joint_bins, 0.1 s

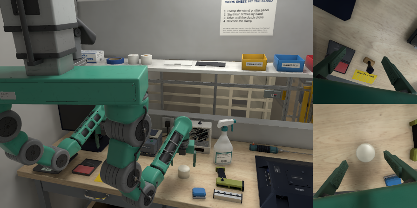R joints 28 -20 37 101 130 140 103, 376 -419 83, 18 -2 -98, -6 -100 1, 104. L joints -23 27 8 78 117 151 140, 513 19 93, 0 0 -100, 0 -100 0, 104. Torso joints 527. Base. Camera -754 -416 831, 93 10 -35, 10 -99 -3

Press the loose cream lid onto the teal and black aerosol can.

130 126 124 133 137 118 135 255 128 128 128 128 128 128 128 255 128 128 128 128
